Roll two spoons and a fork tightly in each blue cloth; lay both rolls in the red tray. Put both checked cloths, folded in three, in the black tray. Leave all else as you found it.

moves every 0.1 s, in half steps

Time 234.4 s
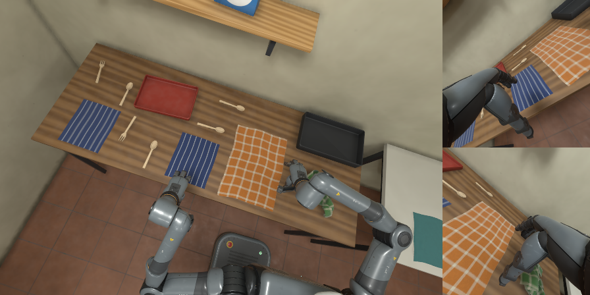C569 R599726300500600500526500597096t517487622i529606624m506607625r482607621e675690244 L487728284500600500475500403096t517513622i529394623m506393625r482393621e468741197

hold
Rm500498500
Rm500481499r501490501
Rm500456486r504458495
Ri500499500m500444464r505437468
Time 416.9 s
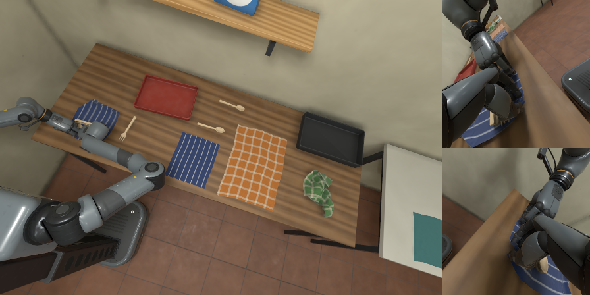C569 R367783353500600500407500537014t517532622i525562624m506562623r487541559e460713295 L339783363501600500402501520012t518467622i525439624m506438623r487459561e248713319

Rt500496501i500501501r500501502 Lr500499498
Rt500497501r500500503 Lr500499500
Rt500500501i500499500m500499500r500499503 Lt500501500i500502500m500502500r500500502
R498508501t500504499i500498499m500497499r500500501 L503504501501500502500t500495499i500505500m500505499
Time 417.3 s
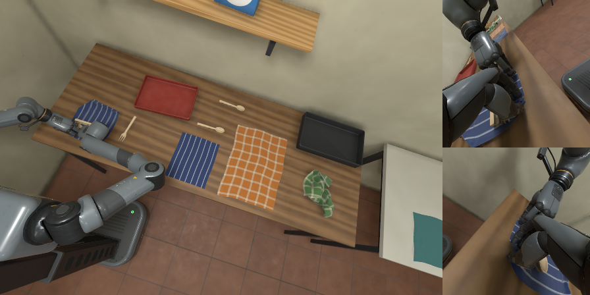C569 R367783353500600500407499537015t517530623i525562624m506562624r487541561e460713295 L339783363501600500402501520011t517467622i525439624m506439624r487459560e248713319

R497508502t500507499i500496499m500496499r500501498 L504504500500500504500t501490497i499507498m500507497r500500499
R495508503t500505499i500497500r500500497 L506504501m500505498
R492506503t500503500i500499500m500499500r500500497 L506504501t500495499i500504499r500499497
R492506503t500500501i500500501r500501498 L506502501t500502501i500500501m500499501
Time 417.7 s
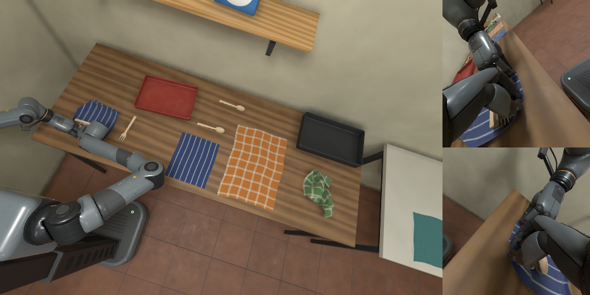C569 R366783353500600500407500536008t517534622i525558623m506558623r487541559e459713296 L340784363499600500402499520000t518459620i524445622m506446622r487458559e249714319

Rt500499501m500501501r500501500 L504502500t499505502m500498502r500499498
Rr500500501 Lt499505502
R498508501m500500501r500499503 Lr500500501
Rr500499503 Lt500503501r500501503
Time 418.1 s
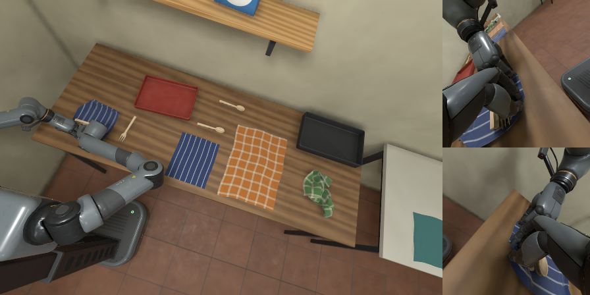C569 R365783354500600500407500536011t516531623i525559624m506559624r487542560e459714296 L341783362499600500402499520002t517463622i524445623m506444623r486458557e249714320

Rr500499503 Lt500503501i500498501r500501504
Rm500499500r500499503 Lr500501504
Rt501506499i500498500m500497499 L500504500t500499500i500501500m500502500
R498508501499502503500t501511497i500495499m500495498r500500499 L500502500t501493498i500503499m500504499r500501500
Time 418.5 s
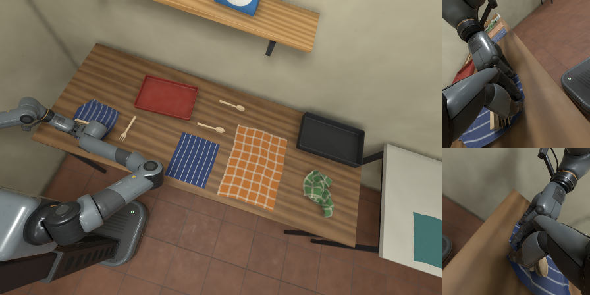C569 R365783354500600500407500536011t516531623i525559624m506558624r487540563e459714296 L341783362499600500402499520003t517464622i524445623m506444624r487459562e249714320

R497508502t502516495i499493498m500493497r500500497 Lt501488496i500505498m500506497r500500497
R497506502501500502500i499494498 L503502501i500505499m500505498
R498504501r500500497
R498504501m500497499r500500497 L503502501m500503499r500499498
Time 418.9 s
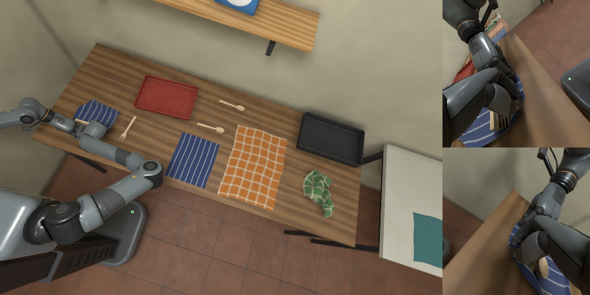C569 R364783354499600501407499537000t517540621i524554623m506553622r487540560e459714296 L341783362499600500402499520000t517460621i524447623m506448622r487459559e249714320

Rt501508498i500496499 Lt501491497i500505498m500503499r500499498
Rr500501498 Lm500504499r500499498
Rm500496499 Lt501490497
Rt501509497i500495498 L500502500r500499499
Rm500495498r500501499 Li500505498
Li500506498m500504498
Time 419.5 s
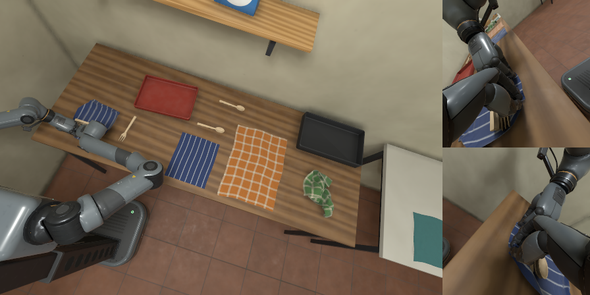C569 R364783354499600501407499537000t517540622i524554623m506553623r487541557e458714296 L342783362499600500402499520000t517460622i524447623m506449623r486457557e249714320

Rr500501499
R501502502 L500500500
R501500502 L501498502t502489496
R502494503 L500492504
R500488504 L500488504
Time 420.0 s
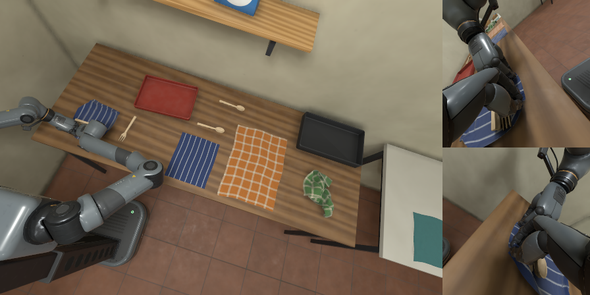C569 R364782355499600500407499537000t517540622i524554623m506552623r486543556e459714296 L342782363499600500402499520000t517460622i524448624m506449623r486457557e249714320

R500486504 L500486504
R500486504 L503486505
R503486508 L503486508
R504488510 L504488510
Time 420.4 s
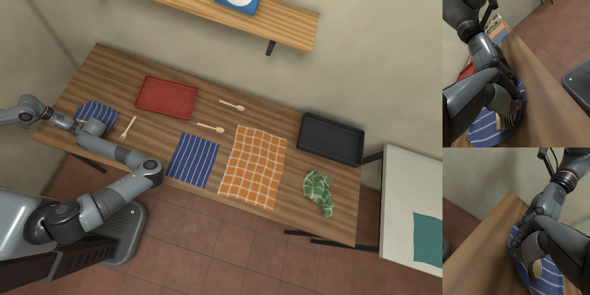C569 R365779356499600501407499537000t517540622i524554623m506552623r486543556e459712297 L342779364499600500402499520000t517460622i524448624m506449623r486457557e249713321

R504492510 L503490508
R501492506 L501492506
R500494504 L500494504
R502496503 L502496503
